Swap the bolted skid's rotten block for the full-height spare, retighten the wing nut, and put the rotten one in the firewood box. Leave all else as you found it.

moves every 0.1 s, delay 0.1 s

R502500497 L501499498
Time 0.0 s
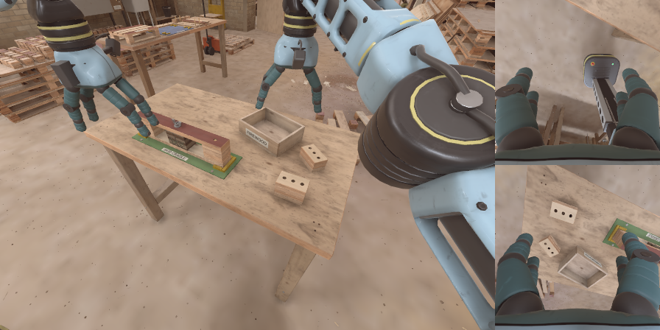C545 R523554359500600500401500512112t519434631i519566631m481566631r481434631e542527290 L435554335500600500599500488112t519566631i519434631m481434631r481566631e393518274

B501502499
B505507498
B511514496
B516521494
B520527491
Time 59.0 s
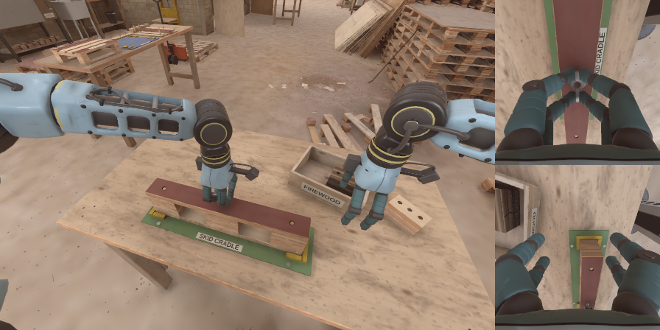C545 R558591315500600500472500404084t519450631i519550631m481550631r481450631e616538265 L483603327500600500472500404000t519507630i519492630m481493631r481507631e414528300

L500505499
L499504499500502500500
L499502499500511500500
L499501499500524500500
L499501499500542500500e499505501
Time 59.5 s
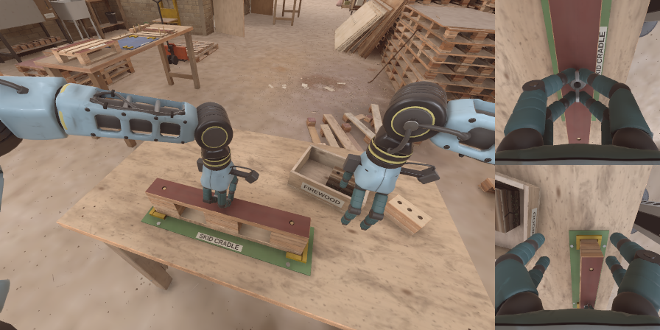C545 R558591315499600500472500404084t519450631i519550631m481550631r481450631e616538265 L483605327500600500465500406000t519507630i519492630m481493631r481507631e415529301

L499501499500556500500
L499501499499565500500
L499501499499569500500e497509502
L499502499499570500500
L499501499499570500500e498507502
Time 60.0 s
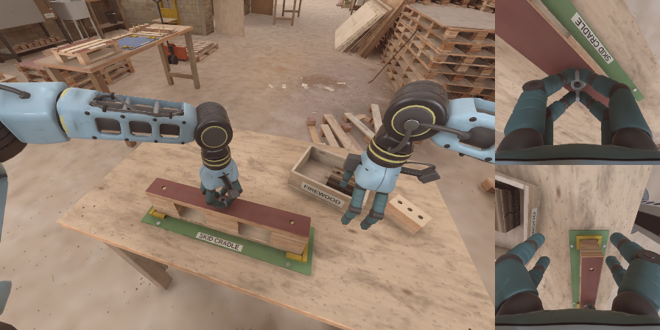C545 R558590315499600500472500404084t519450631i519550631m481550631r481450631e616538265 L483605327500600500408500462000t519507630i519492630m481493631r481507631e414531301

L499501499499570500500
L499500499499569500500e497506501
L499498499499564500500
L499498499499555500500
L499497499500536500500
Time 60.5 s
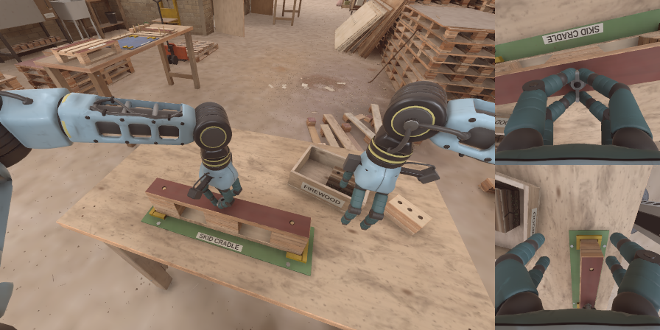C545 R558590315500600500472500404084t519450631i519550631m481550631r481450631e616538265 L483605327500600500416500554000t519507630i519492630m481493631r481507631e412534302

L499497499500519500500
hold
hold
Lt500482489i500531478
hold
Lt500512500i500495499m500496499r500501500
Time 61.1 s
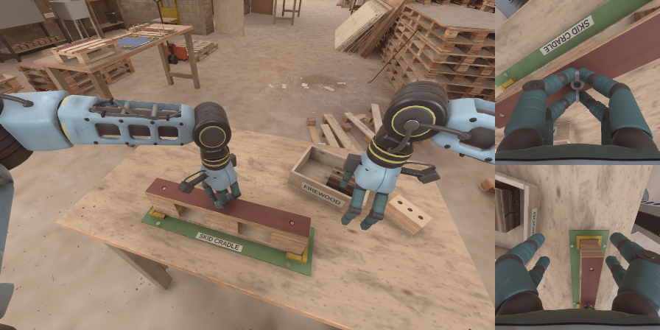C545 R558590315500600500472500404084t519450631i519550631m481550631r481450631e616538264 L483605327500600500431500573000t519507630i519492630m481493631r481507631e412536302

Lt500516503i500492501m500492501r500501500
Lt500524506i500487504m500487504r500499500
Lt500524504i500487504m500487504r500499500
Lt500525501i500486503m500486503
Lt500525498i500489501m500486502
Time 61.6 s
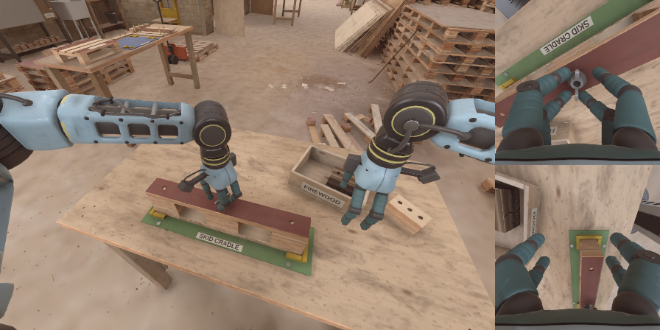C545 R558590315500600500472500404084t519450631i519550631m481550631r481450631e616538265 L483604327500600500431500572033t519531635i519481633m481481634r481509631e412535302

L500500498t500519498i500490500m500486501
Lt500514498i500491499m500486500
Lt500510499i500491500m500486500
Li500490499m500486499
Li500490499m500486499
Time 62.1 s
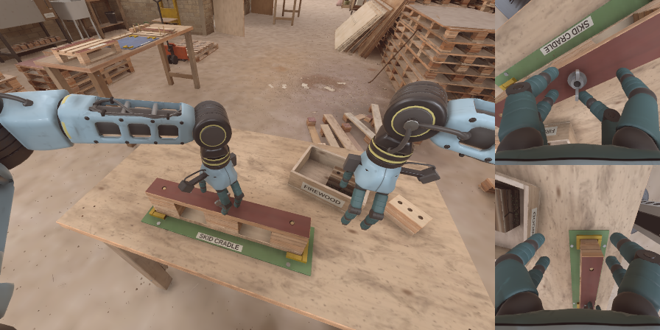C545 R558590315500600500472500404084t519450631i519550631m481550631r481450631e616538264 L483604327500600500431500572078t519560632i519466634m481461635r481509631e412535302

Li500491499m500486498
Li500491498m500486497
Li500491498m500489497
L502500498500499500500
L513501491500494500500
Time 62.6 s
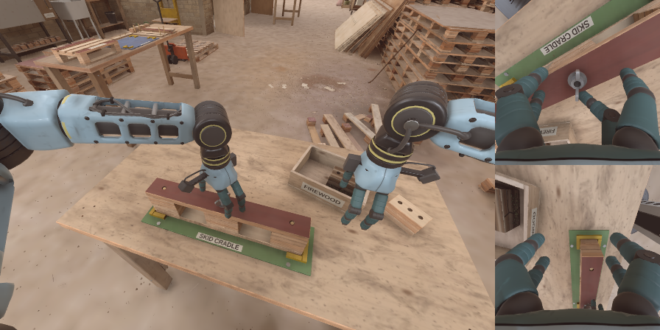C545 R558590315500600500472500404084t519450631i519550631m481550631r481450631e616538264 L483604327500600500431500572094t519563632i519453632m481442633r481509631e412535302

L523501482500488500500e519495507
L521501475500483500500r500497499e517493505
L510501472500482500500e505492500
L494500474500482500500m500499500
L481500479500482499500
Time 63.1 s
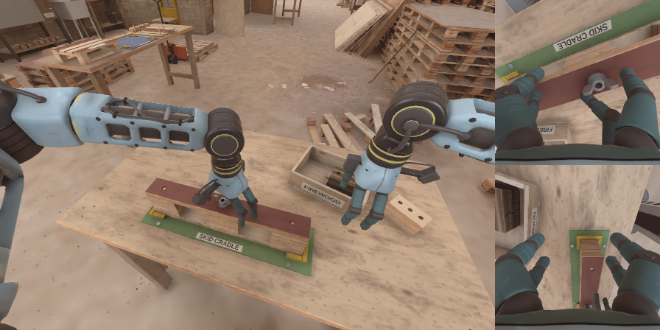C545 R558590315500600500472500404084t519450631i519550631m481550631r481450631e616538264 L489605320500600500420500560098t519563632i519449631m481439632r481511632e416533303

L473500487500483499500
L470500497500483500500
L473500508500483500500
L480501517499483500500
L492501524499483500500
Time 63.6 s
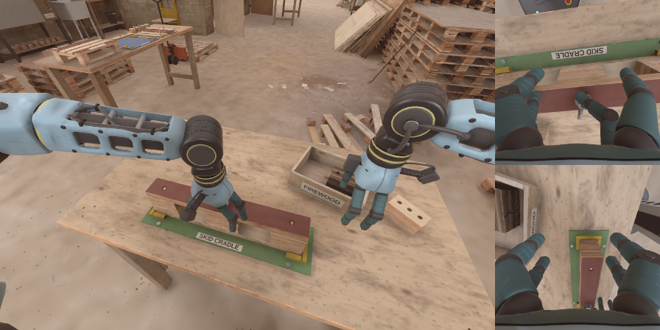C545 R558590315499600500472500404084t519450631i519550631m481550631r481450631e616538265 L480605316500600501408500538098t519563632i519449631m481438632r481504630e407533299

L504500527500483500500
L516500526500484501500e523497512
L525500522501484500500e530496514
L531500514501484500500
L534499505501483500500
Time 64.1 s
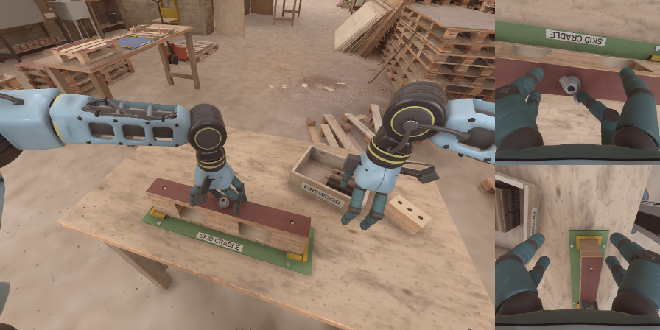C545 R558590315500600500472500404084t519450631i519550631m481550631r481450631e616538265 L482605326500600499401500515098t519563632i519449631m481438632r481509631e412533301

L530499493501483500500
L523500484501483500500
L511500476501484499500
L501500472500484499500
L490499472500484499500e488493493
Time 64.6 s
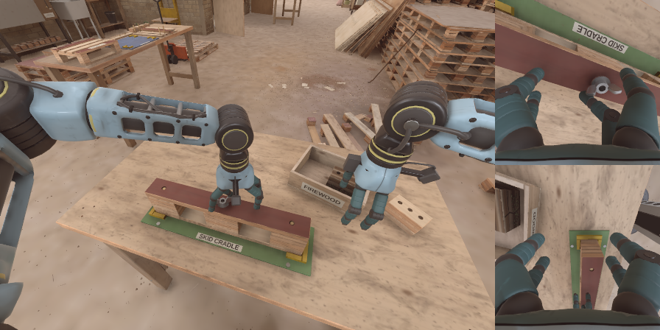C545 R558590315500600500472500404084t519450631i519550631m481550631r481450631e616538264 L493605324499600500400499491098t519563632i519449631m481438632r481510632e421532304

L481500476500483500500
L475500485500483500500
L473500495499483500500
L476501509499483500500
L481501520499483500500
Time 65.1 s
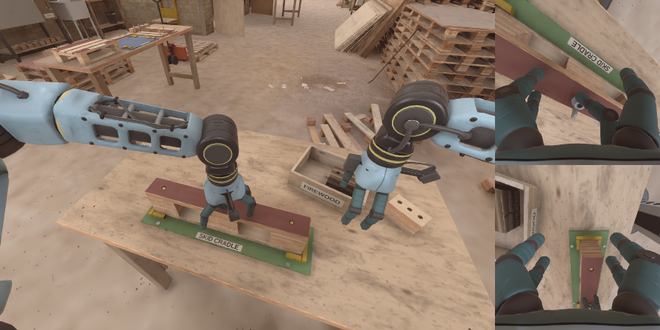C545 R558590315499600500472500404084t519450631i519550631m481550631r481450631e616538265 L486605317500600501406500467098t519563632i519449631m481438632r481504630e414530301

L491500529500483500500
L500500533500483500500
L510500532501484500500e520499509
L518500528501484500500
R500500499 L525500518501484500500
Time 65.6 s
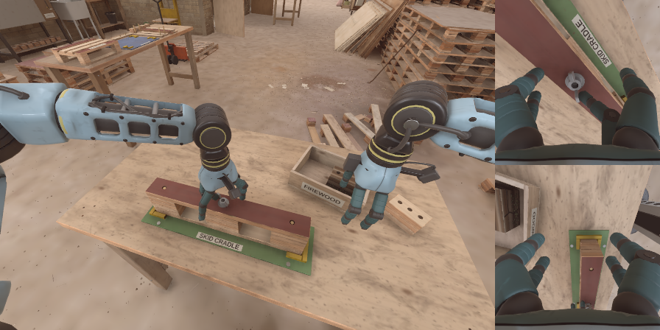C545 R558590315500600500472500404084t519450631i519550631m481550631r481450631e616538265 L483605328500600499416500445098t519563632i519449631m481438632r481510632e414531302

L528500507501483500500
L525499494501483500500
L521499483501483500500
L512499474501484499500
L504500469500484499500
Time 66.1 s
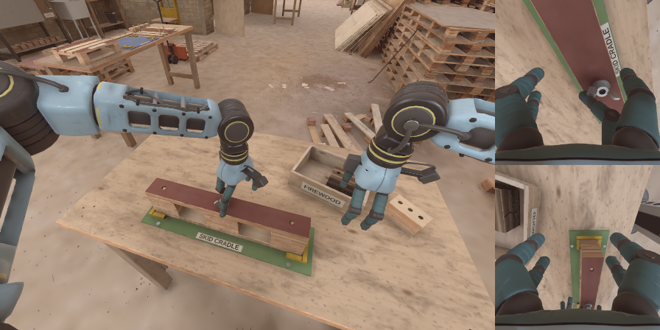C545 R558590314500600500472500404084t519450631i519550631m481550631r481450631e616538264 L493605330499600500432499427098t519563632i519449631m481438632r481509632e424530304

L493500471500484499500e491492494
L485500477500483500500
L477500487500483500500
L473500499500483500500
L473500512500483500500
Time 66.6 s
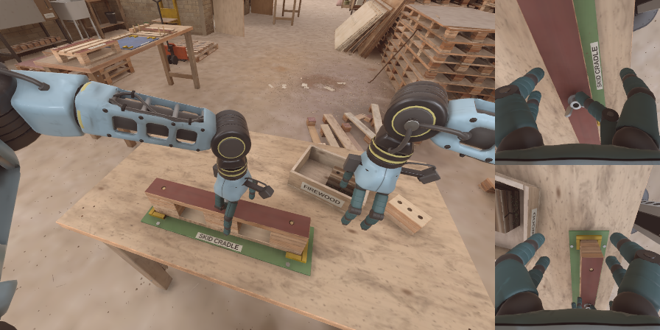C545 R558590315499600500472500404084t519450631i519550631m481550631r481450631e616538264 L491605320500600501451500413098t519563632i519449631m481438632r481504630e420527302

L476500522500483500500
L483500530500483500500
L491500533500484500500
L501500532500484500500e514502507
L511500526500484500500
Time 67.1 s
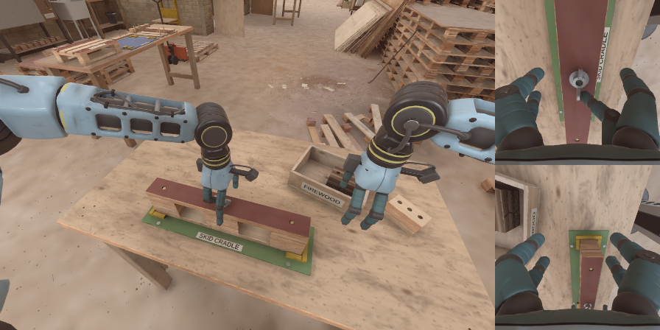C545 R558590315500600500472500404084t519450631i519550631m481550631r481450631e616538265 L483605329500600500474500403098t519563632i519449631m481438632r481511632e415529301

L520500516501483500500
L526500504501484500500
L527500492501484500500
L524500483501484500500
L516500476501483500500
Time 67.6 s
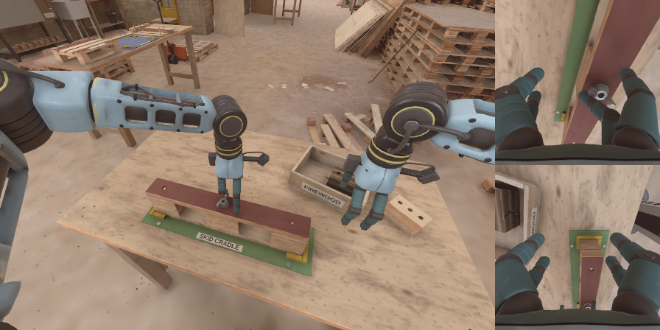C545 R558591315500600500472500404084t519450631i519550631m481550631r481450631e616538264 L490606335500600500498500400098t519563632i519449631m481438632r481508631e424529304

L507500472500483500500e503490496
L495500474500483499500
L484500479500483499500
L473500488500483500500
L468500497500484500500
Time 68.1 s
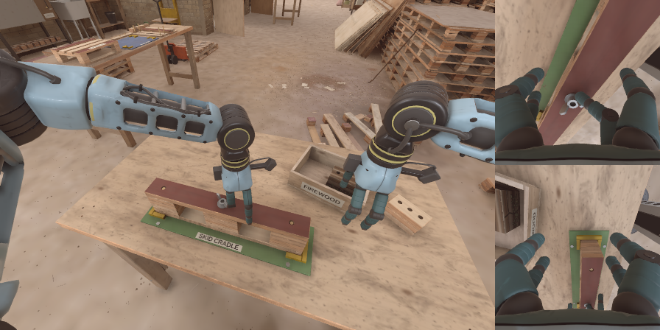C545 R558590315499600500472500404084t519450631i519550631m481550631r481450631e616538264 L492606326500600500522500402098t519563632i519449631m481438632r481504630e424525302

L469500505500485500500
L476501509500487500500
L488501506
L499500502500498500500
L503500499
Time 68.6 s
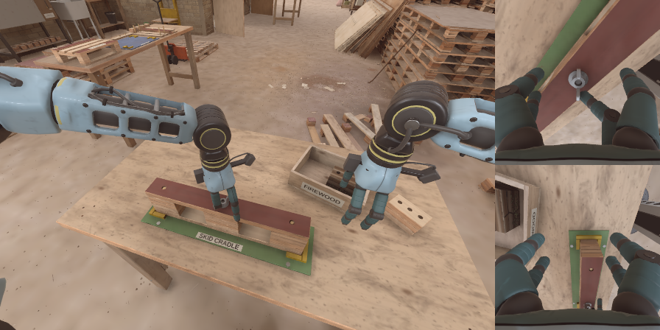C545 R558590315499600500472500404084t519450631i519550631m481550631r481450631e616538265 L482606327500600500541500409098t519563632i519449631m481438632r481510632e416525300

L503499498500502500500
hold
hold
hold
Lt500498498i500508500m500501499
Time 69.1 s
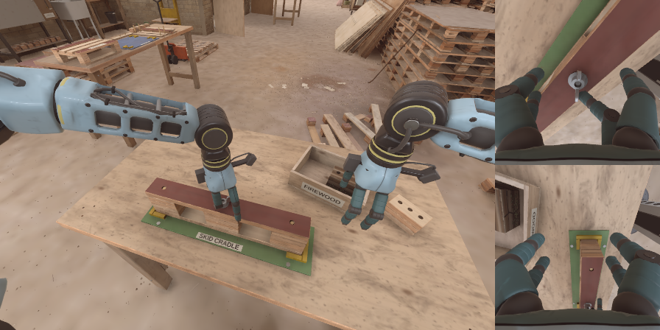C545 R558590315500600500472500404084t519450631i519550631m481550631r481450631e616538265 L483606327500600500540500408098t519563632i519449631m481438632r481509632e416525300

Lt500493500i500514501m500509502
Lt500475504i500511501m500514503
Lt500475503i500509501m500514503
Lt500475501i500509501m500514502
Lt500475497i500509501m500514501
